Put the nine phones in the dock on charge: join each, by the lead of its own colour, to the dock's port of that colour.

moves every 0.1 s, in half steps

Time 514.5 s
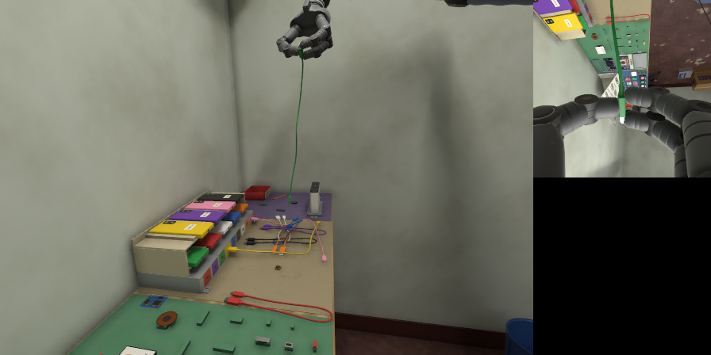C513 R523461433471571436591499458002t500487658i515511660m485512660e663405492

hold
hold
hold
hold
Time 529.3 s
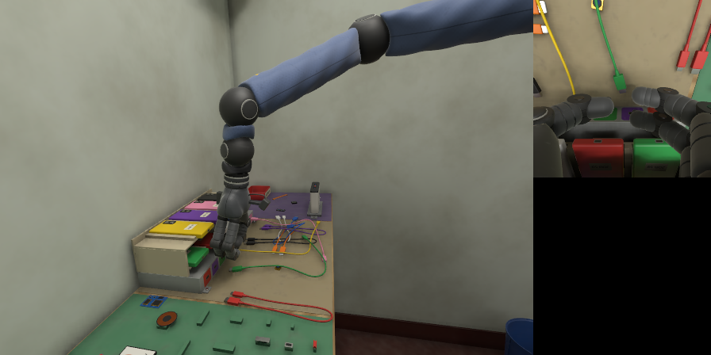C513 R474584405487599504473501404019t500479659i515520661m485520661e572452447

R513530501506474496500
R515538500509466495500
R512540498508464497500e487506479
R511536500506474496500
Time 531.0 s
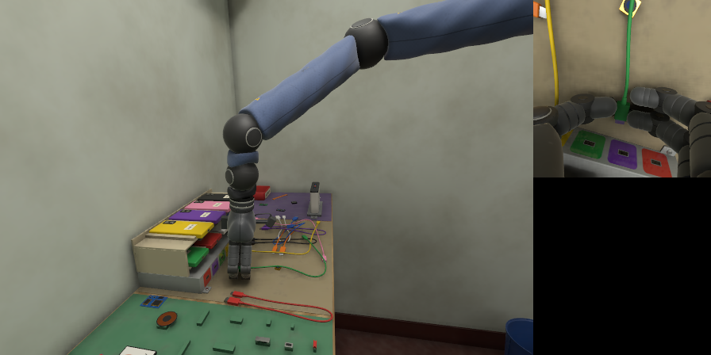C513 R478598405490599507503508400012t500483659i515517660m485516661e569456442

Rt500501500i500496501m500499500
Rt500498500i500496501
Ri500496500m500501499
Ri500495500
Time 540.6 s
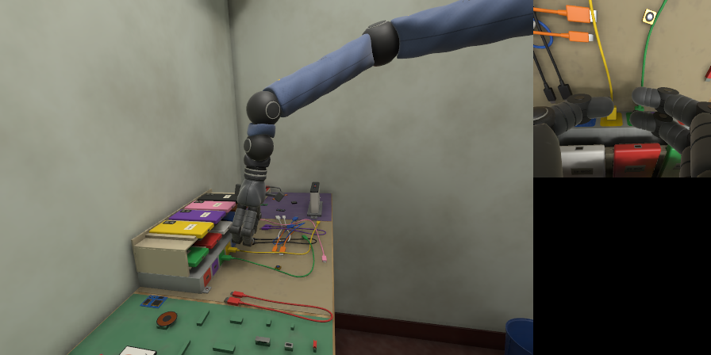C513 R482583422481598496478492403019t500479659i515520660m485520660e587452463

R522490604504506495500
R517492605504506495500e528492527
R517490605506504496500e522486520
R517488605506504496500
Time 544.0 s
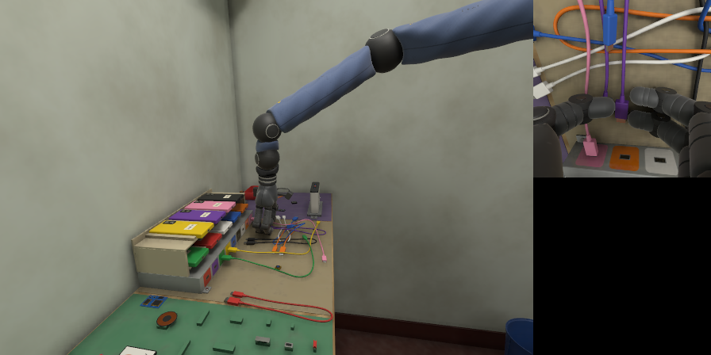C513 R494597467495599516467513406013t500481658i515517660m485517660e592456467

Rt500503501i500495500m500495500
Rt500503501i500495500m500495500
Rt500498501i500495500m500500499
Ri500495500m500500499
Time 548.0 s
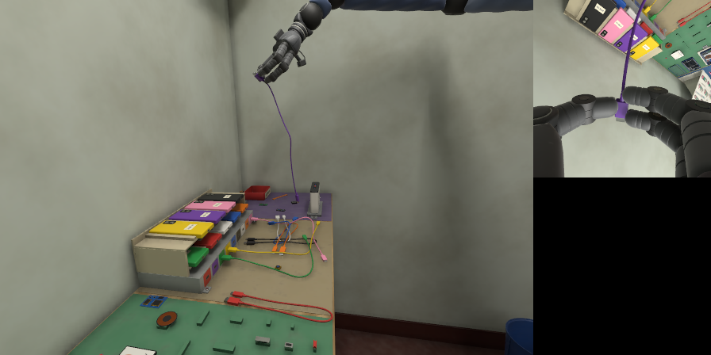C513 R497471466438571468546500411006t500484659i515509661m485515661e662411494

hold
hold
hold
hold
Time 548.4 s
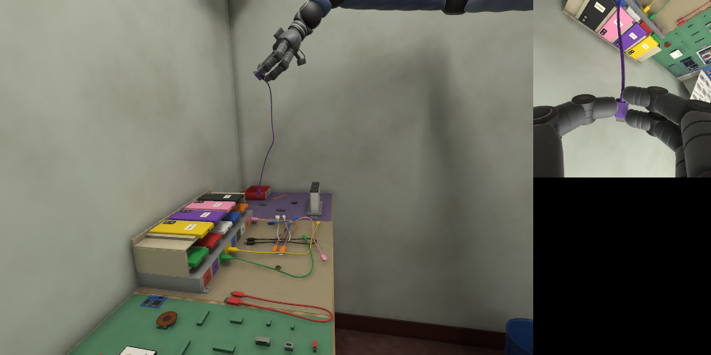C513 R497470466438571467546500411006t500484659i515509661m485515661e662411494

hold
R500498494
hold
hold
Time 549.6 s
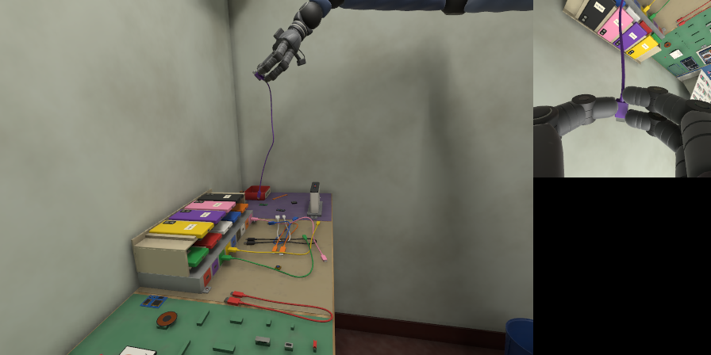C513 R496470466438571467546500411006t500484659i515509661m485515661e662411494

hold
hold
hold
hold
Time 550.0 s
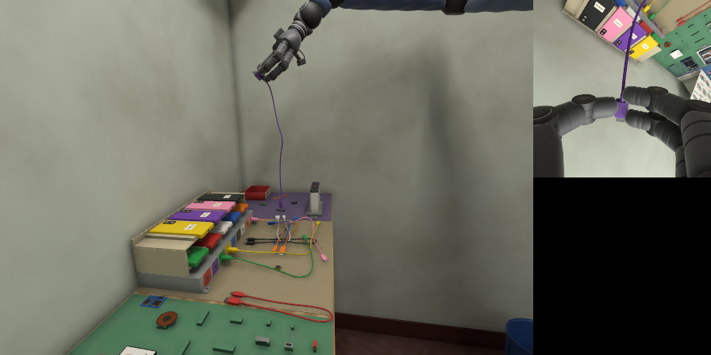C513 R496470466438571467546500411006t500484659i515509661m485515661e662411494

hold
hold
hold
hold
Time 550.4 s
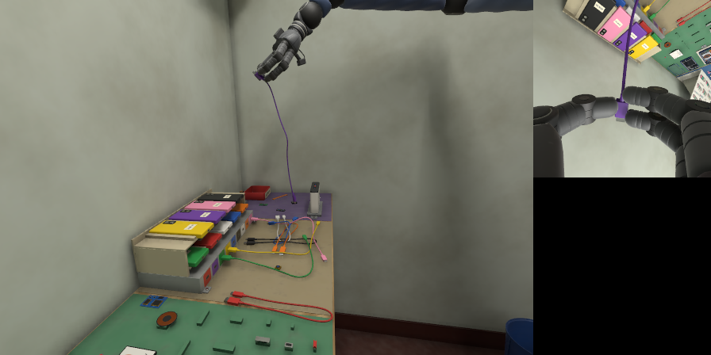C513 R496470466438571467546500411006t500484659i515509661m485515661e662411494

hold
R513504479500494500500
R528514459500486500500
R540522445500482500500
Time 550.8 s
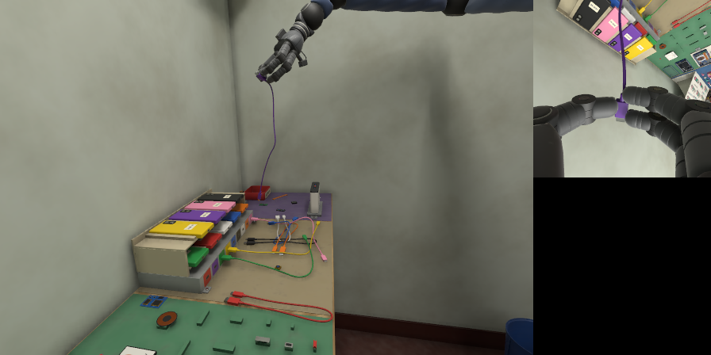C513 R499472461439571464551500414006t500484659i515509661m485515661e663412495

R544524440500480500500e517516507
R547528435500476500500e513514505
R545526434500476500500e511512505
R545528434498476499500e510516506
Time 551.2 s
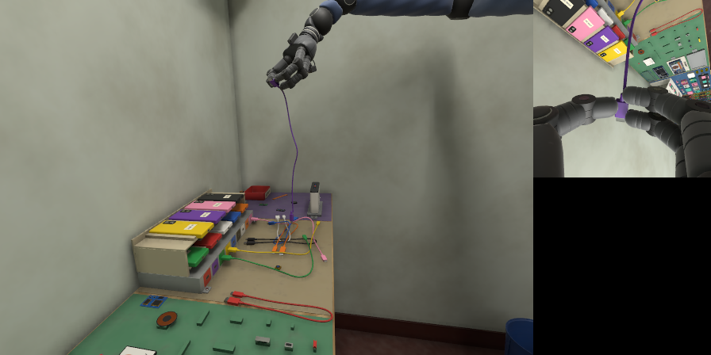C513 R509479448446571455564501423006t500484659i515509661m485515661e667414496

R547528435498476499500e508516506
R546528437498478499500e507510503
R544528436498478499500e503512503
R540528441500478500500
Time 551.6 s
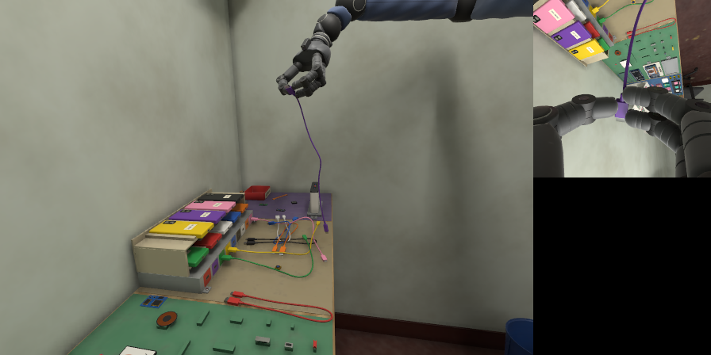C513 R518486434454571446576500435006t500484659i515509661m485515661e669417497

R537528448500480500500
R526522463501486498500
R514516476
R507512483500496500500
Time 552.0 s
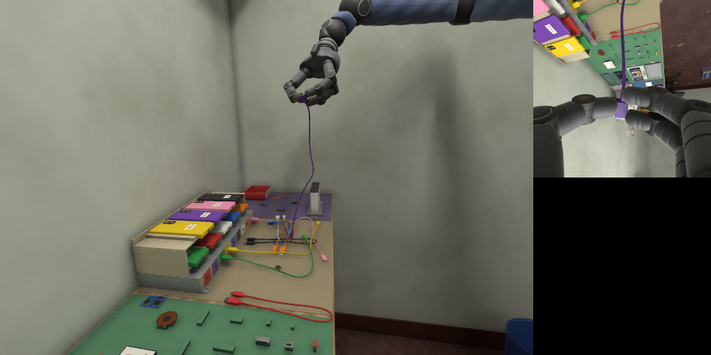C513 R524492425460571442582500443006t500484659i515509661m485515661e668418497

R507512488498496499500
R507512488498496499500
R505512487
R505512487500498500500
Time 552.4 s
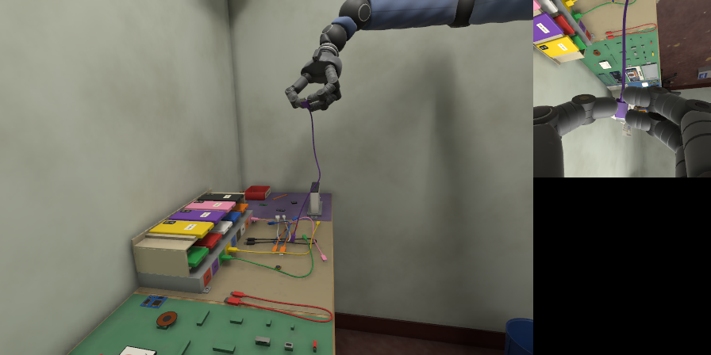C513 R525495423462571441584499445006t500484659i515509661m485515661e668420497

R505512489
R503506493502498501500
hold
R502498496500500500500
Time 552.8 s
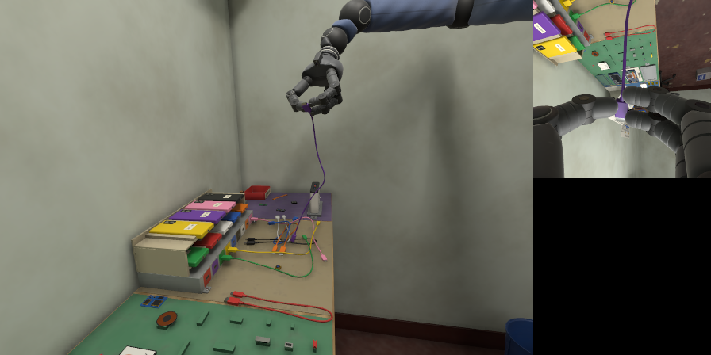C513 R526497422462571440584500446006t500484659i515509661m485515661e667421497

hold
hold
R502496496
hold
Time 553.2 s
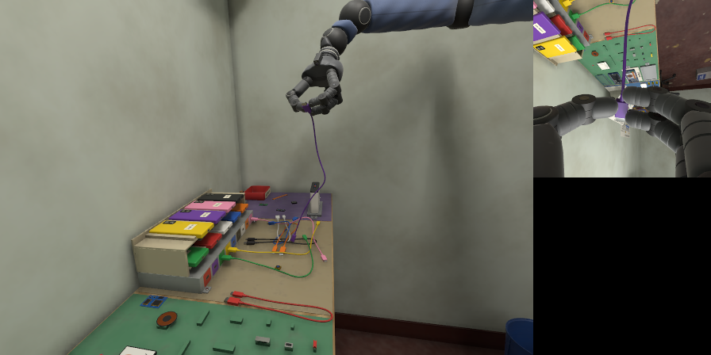C513 R526497422462571440584500446006t500484659i515509661m485515661e667421498

R502494496
R502482496e503488497
R502470496e505488498
R502464496e503490497
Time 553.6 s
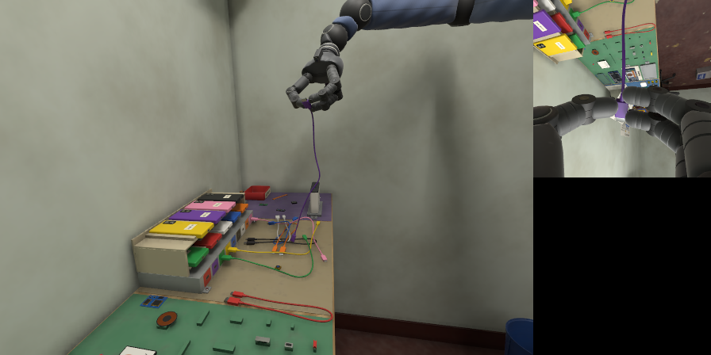C513 R526494422462571440584500446006t500484659i515509661m485515661e668419497

R502468494
R506476490
R514486488
R519494486
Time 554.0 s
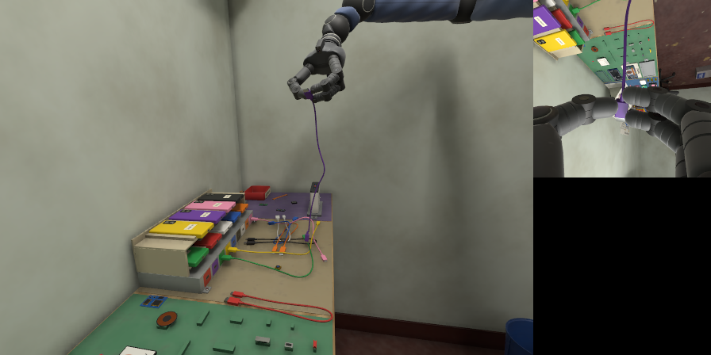C513 R527489421462571440584500446006t500484659i515509661m485515661e669417497

R522498483
R522502483
R521510485
R516520487
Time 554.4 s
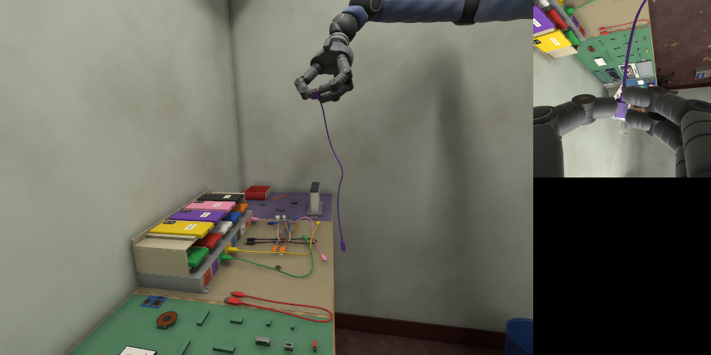C513 R532490418462571440584500446006t500484659i515509661m485515661e673419498

R509530489
R503538488e495512502
R501542487
R499526491
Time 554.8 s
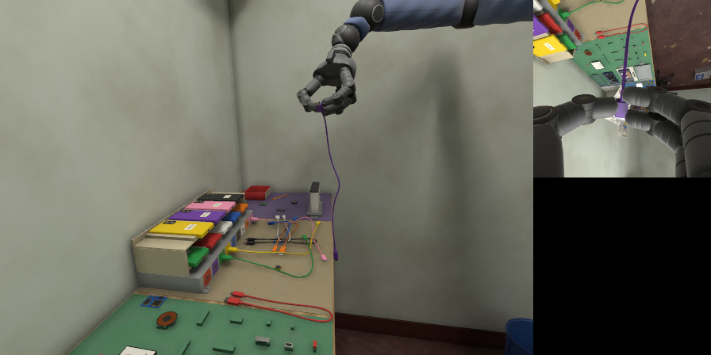C513 R533499416462571440584500446006t500484659i515509661m485515661e671421498

hold
hold
hold
R502496496
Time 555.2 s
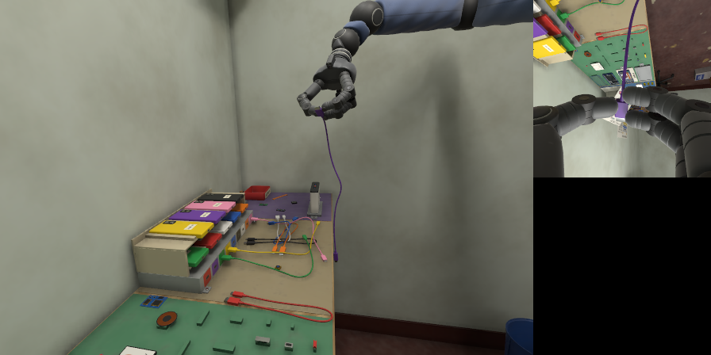C513 R533500416462571440584500446006t500484659i515509661m485515661e671422498

hold
R500500494
R498514478
R496530457500502500500
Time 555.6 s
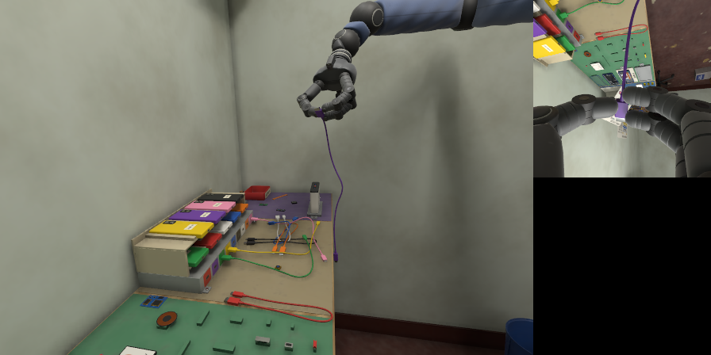C513 R532501414462571440584500446006t500484659i515509661m485515661e670423498

R490546435503506499500
R482558417505510498500e437510491
R474560407507518494500e419504486
R468560409509524493500e405502478
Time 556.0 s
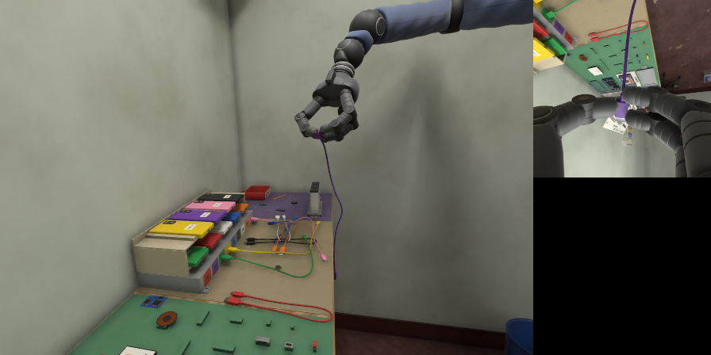C513 R528514398460574446580499440006t500484659i515509661m485515661e656424496

R463564411511530494500e391504470
R459566420512540492500e382506462
R456570439512550488500e372504449
R453574457512558486500e366528442
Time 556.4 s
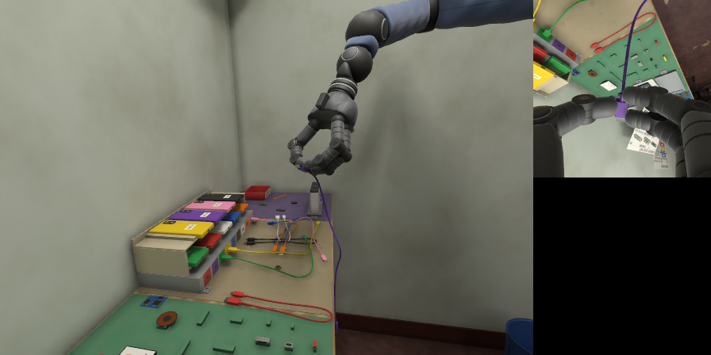C513 R518530382453581464559499419006t500484659i515509661m485515661e628424487

R451578473511564485500e368540437
R449580487510566482500e371548429
R446582499508564480500e379562426
R443588511507554479500
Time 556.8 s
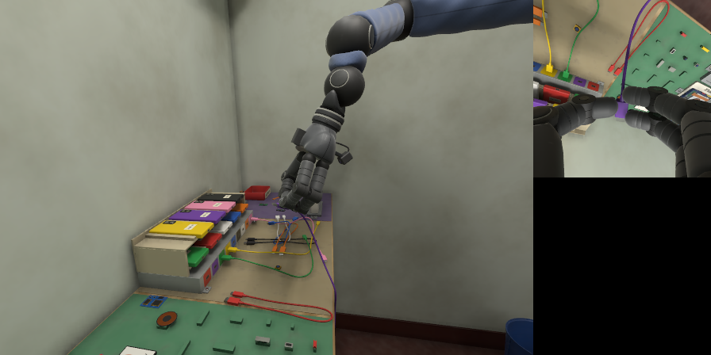C513 R507548380455589491516498401006t500484659i515509661m485515661e600435473

R443592524505544478500
R445588538504530480500
R449590546502520479500e452548459
R448590548502516479500
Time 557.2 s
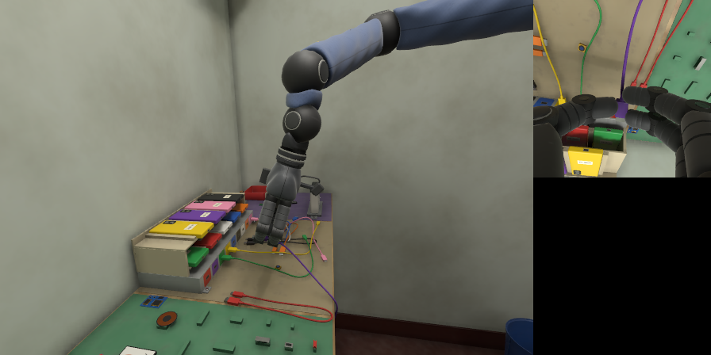C513 R495569388470595502491499400006t500484659i515509661m485515661e586446462

R445584544501512481500
R450576538502510484500
R448564531505510489500
R446552521508508492500
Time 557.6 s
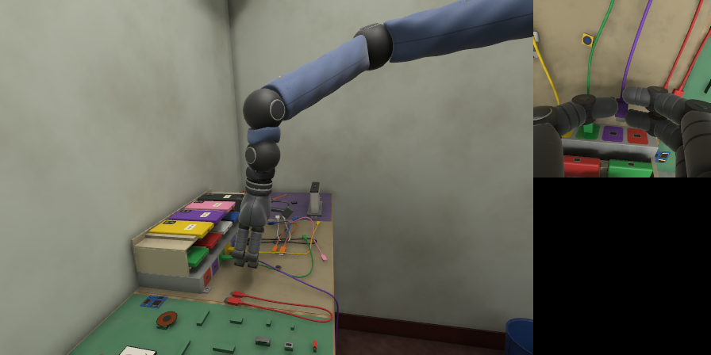C513 R483587397483598505483502401006t500484659i515509661m485515661e577457452

R449538513508504497500e457528443
R455518509506502500500e468514457
R467504506
R487498501502500501500
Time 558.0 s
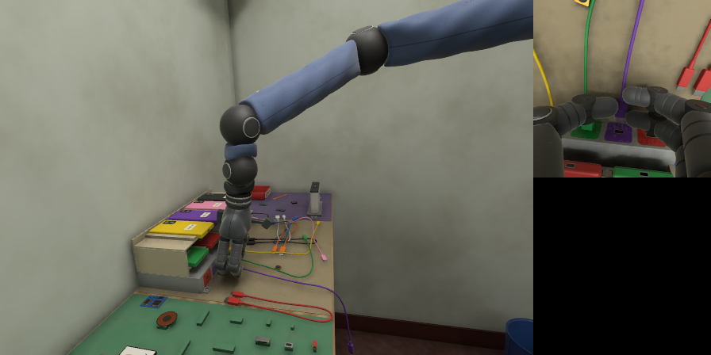C513 R474593400485598509481506402006t500484659i515509661m485515661e570460443

hold
hold
hold
hold
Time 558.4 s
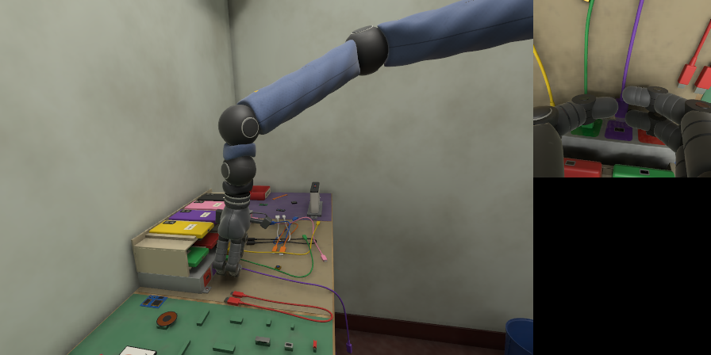C513 R473593400485598509481506402006t500484659i515509661m485515661e570460443

hold
hold
hold
hold
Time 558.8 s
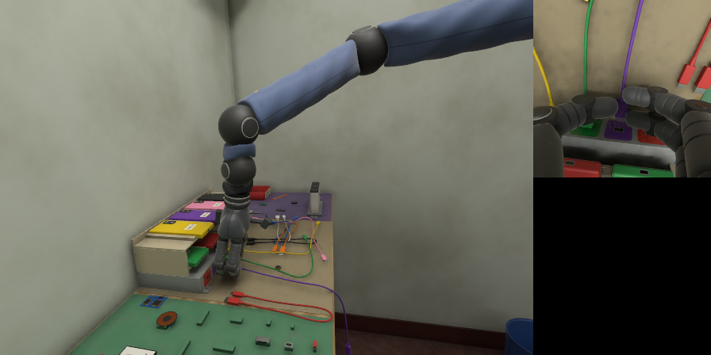C513 R473593400485598509481506402006t500484659i515509661m485515661e570460443

hold
hold
hold
hold
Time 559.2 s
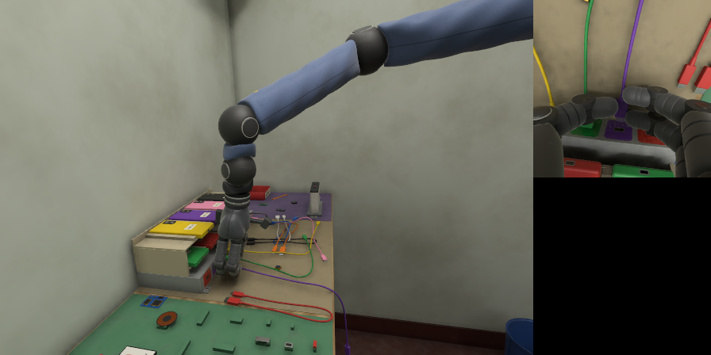C513 R473593400485598509481506402006t500484659i515509661m485515661e570460443

hold
hold
R492498499504502502500
R480498500508502501500
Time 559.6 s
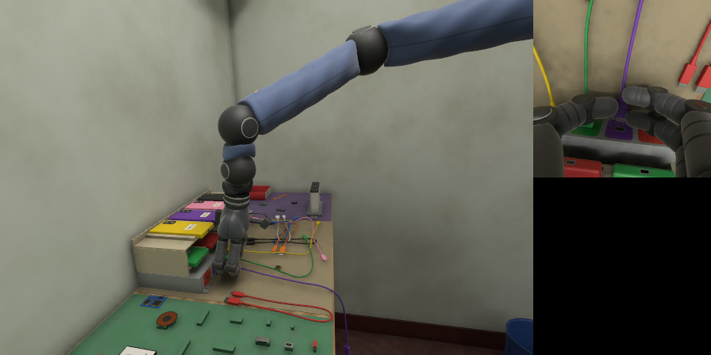C513 R473593400484598510480507402006t500484659i515509661m485515661e569460442

R480498500
R483498499
R488498502502500501500
R494498500
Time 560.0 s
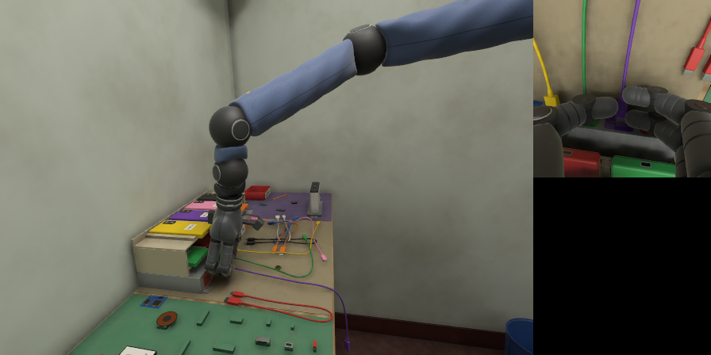C513 R469593401485598513480510402006t500484659i515509661m485515661e567461438

R496496498
hold
hold
hold
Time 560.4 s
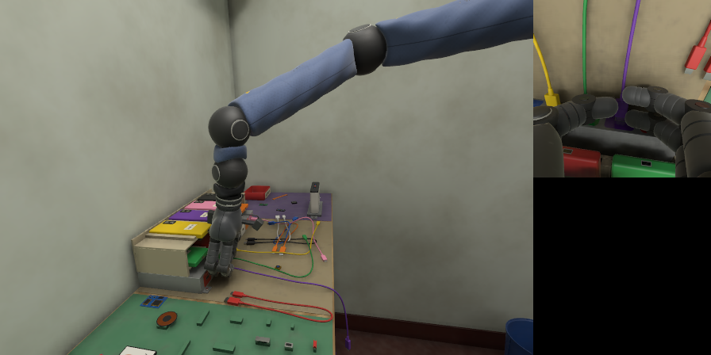C513 R468593401485598513480510403006t500484659i515509661m485515661e566461438

R496498498497500501500t500511494i500492495m500488494
R496498500t500517490i500487492m500483491
R496498500496500500500t500520487i500485490m500481489
R494498498497500501500
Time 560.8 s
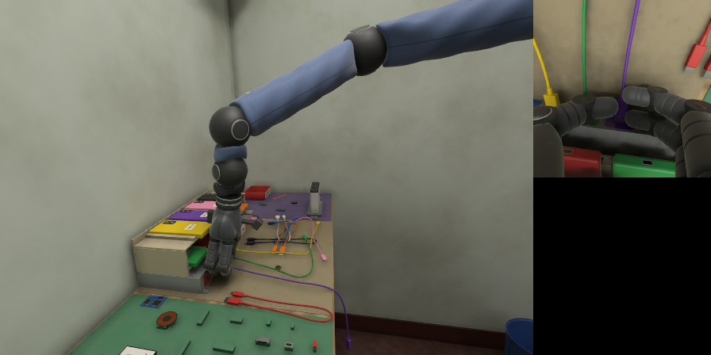C513 R468593401484598511480508402006t500484659i515509661m485515662e567461439

R494498498509500499500
R495498496519500497500i500484490
R493498497510500498500
R492498499497500501500
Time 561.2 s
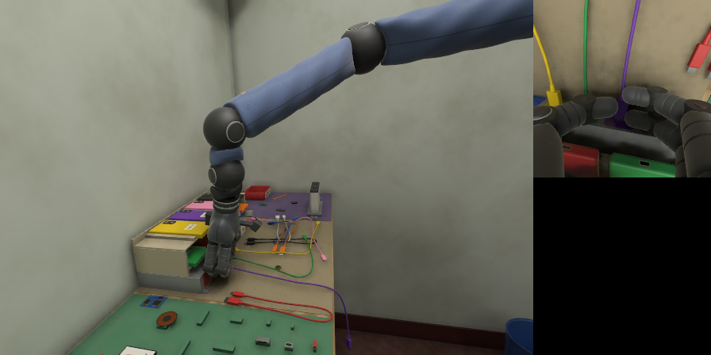C513 R468593401486597518480515403006t500484659i515509661m485515662e564461434

R490498502493500501500
R490500502
R489500500497500501500
R487498499499500502500
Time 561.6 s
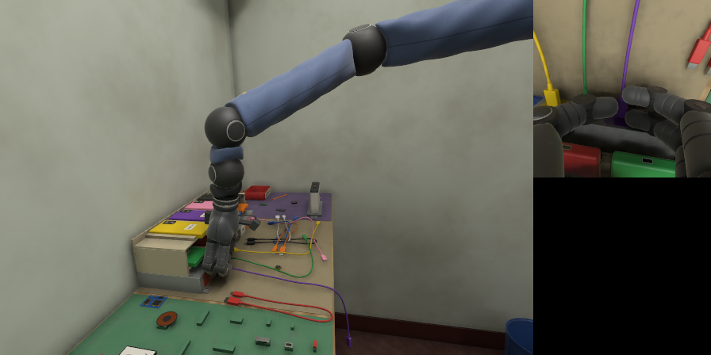C513 R467593402485598514480511403006t500484659i515509661m485515662e565461436

hold
hold
R485498500
R482498501497500501500
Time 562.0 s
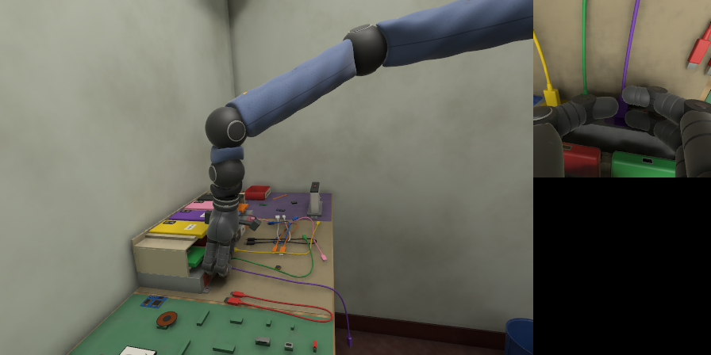C513 R467593402485598514480511403006t500484659i515509661m485515661e565461436

hold
hold
hold
hold
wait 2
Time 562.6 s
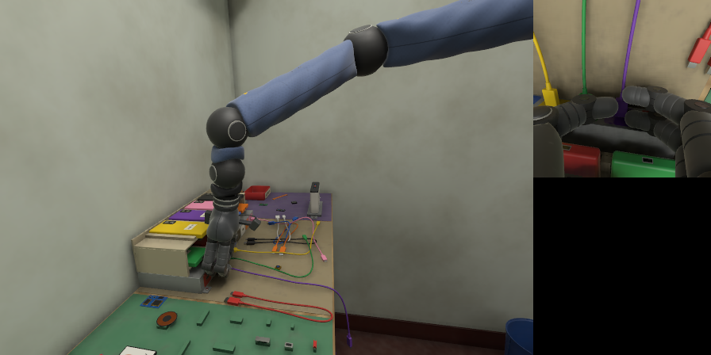C513 R467593402484598513481510402006t500484659i515509661m485514661e566462436

hold
hold
R492498499
R499496497
R501496498t500515490i500490492m500486492
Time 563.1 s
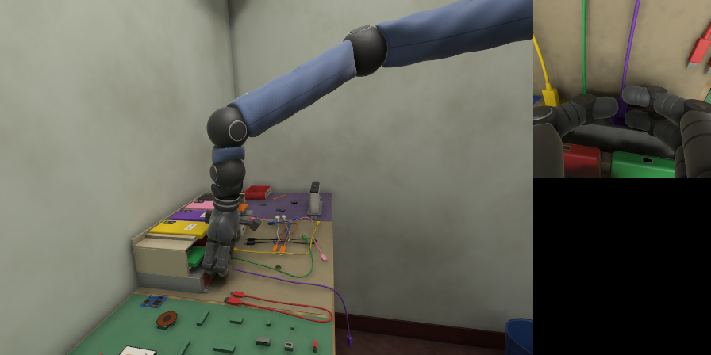C513 R467593402484598513481510402006t500484659i515509661m485514661e566462437

Rt500504496i500501496m500497496
Rt500496500i500509499m500504499
Rt500495500i500511499m500505499
Rt500494501m500506500
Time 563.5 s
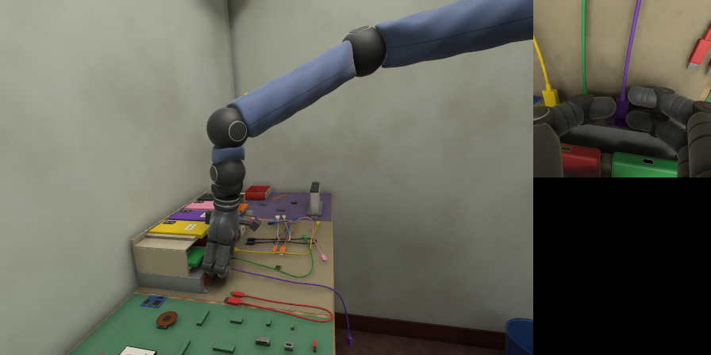C513 R467593402484598513481510402014t500480659i515518660m485517659e566461437

Rt500497500i500504500m500506500
Rm500505501
Rm500504501
hold
Rt500501500
hold
Rm500502501
R502494496m500502502
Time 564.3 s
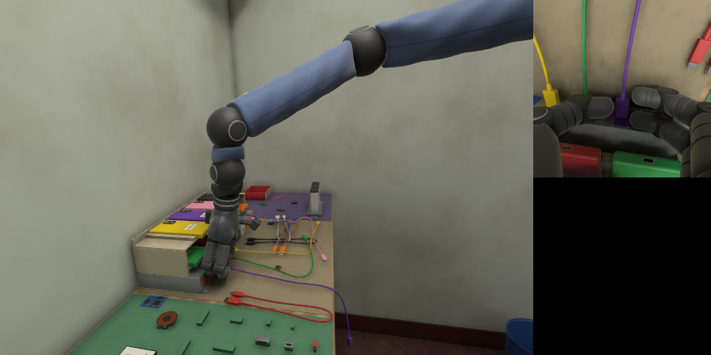C513 R467593402484598513480510402019t500479658i515520660m485520659e566461437

R514480493e499488502
R529464488e507472514
R545454471498502499500m500499500
R550454447494506498500m500498499
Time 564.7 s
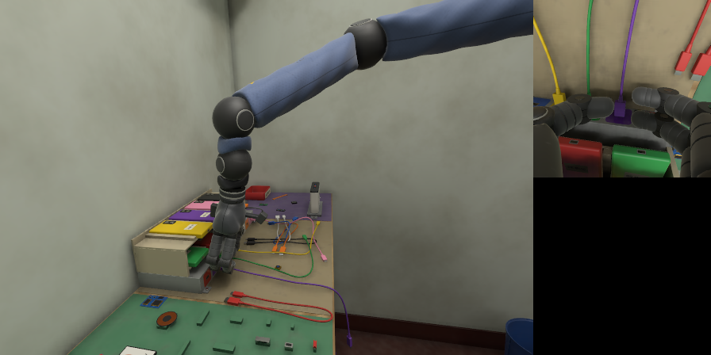C513 R472587398484598512480509402019t500479658i515520660m485522661e568456441

R532462418491508496500
R507478399489510495500
R495496407489510495500
R493508432490508498500e479522467
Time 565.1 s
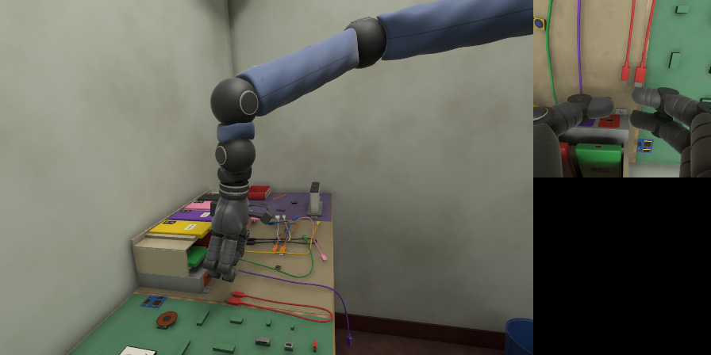C513 R475582380487599506473502404018t500479658i515520660m485520660e566457437

R499506467
R502500490
hold
hold
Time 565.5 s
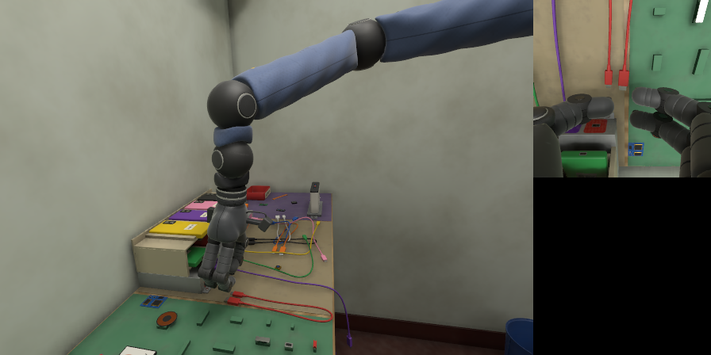C513 R475583376487599504471500404018t500479658i515520660m485520660e565458435

R516518502502500516500
R534538507503500534500
R543544511504500538500
R540542508503500536500
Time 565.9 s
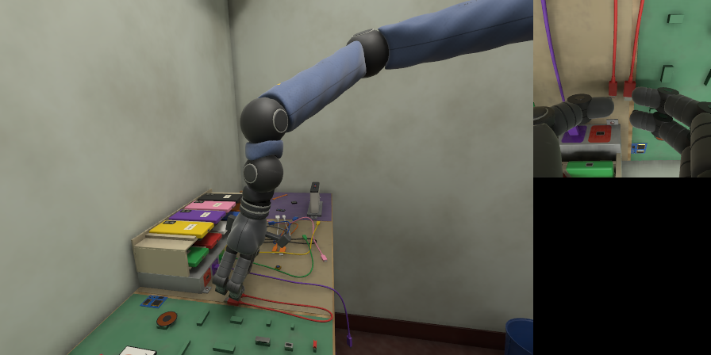C513 R480590377468595507472497404018t500479658i515520660m485520660e572463446

R525536502502502522500
R509530499500502511500e511526509
R485514500
R472504506
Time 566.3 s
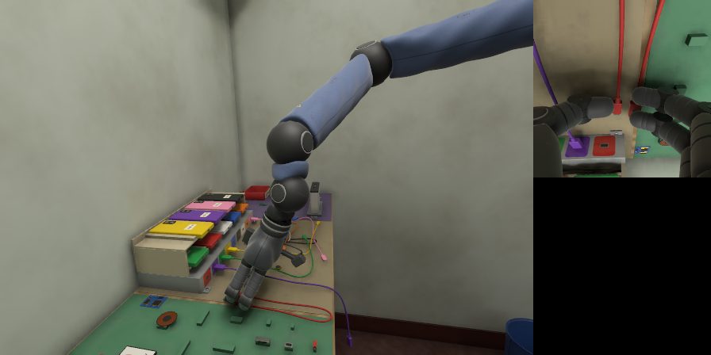C513 R481596378458591508471495404018t500479658i515520659m485520660e576468449

R466498508i500500501
R470496509
R482486506
R491476501501500498500
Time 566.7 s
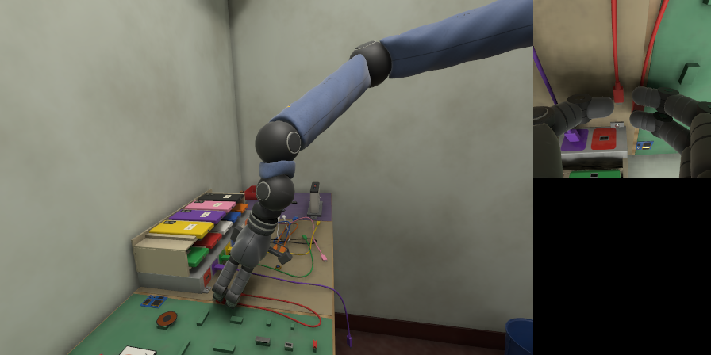C513 R475596380458591507471495404018t500479658i515520660m485520660e575468448

R489462491501498483500e477474473
R481454483498500469500e455462442
R475450481496502462500
R477454482496502462500
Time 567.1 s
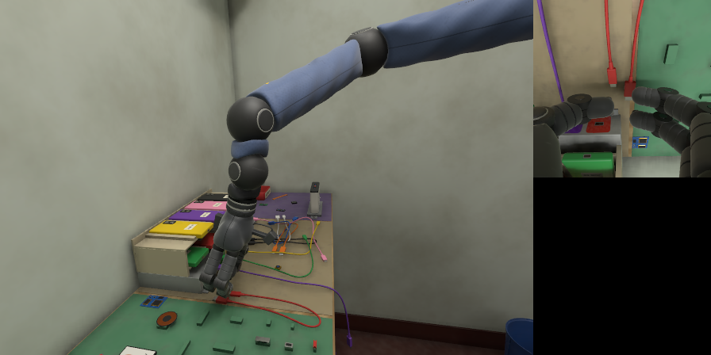C513 R472587378477597505471498404018t500479658i515520660m485520660e567461439

R488468488499500476500
hold
hold
hold
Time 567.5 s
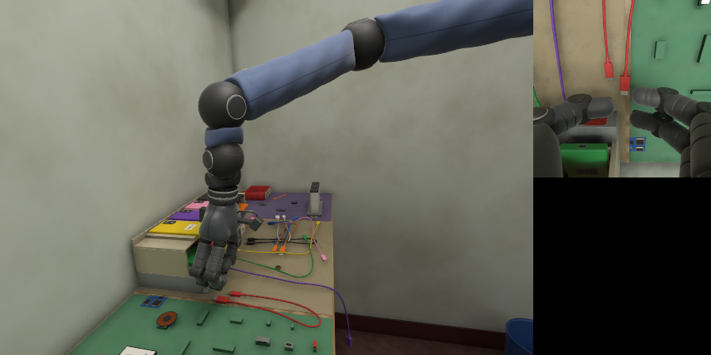C513 R471583377487599504471500404018t500479658i515520660m485520660e563458433

R506522492508500497500
R510546487514498493500
R511552485515498491500
R508546490513498495500
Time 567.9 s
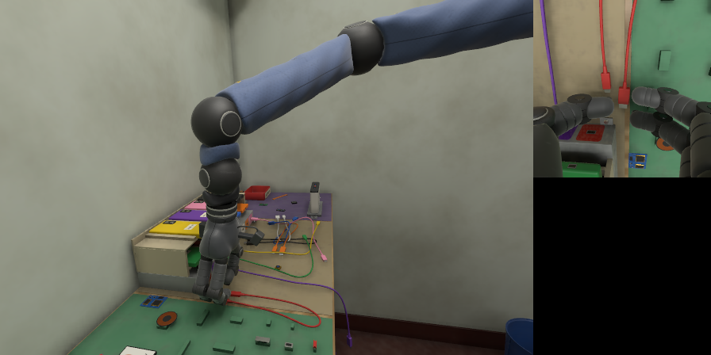C513 R472592375492599511472508404018t500479658i515520660m485520660e559463425

R506536496508498497500
R505526498
R503512499502500501500
hold
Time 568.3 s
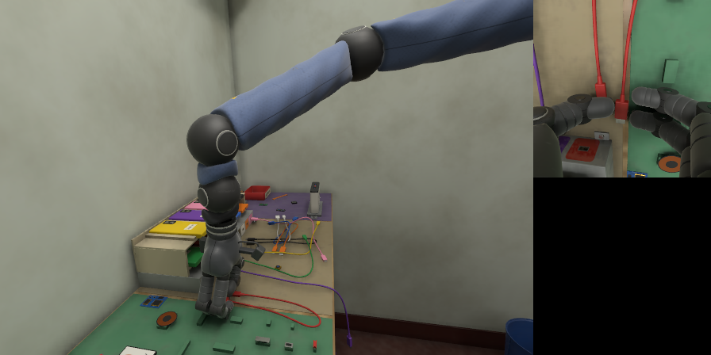C513 R473597375493599514473512405018t500480658i515520660m485520660e558466421

Rt500499501
hold
hold
Rt500499502
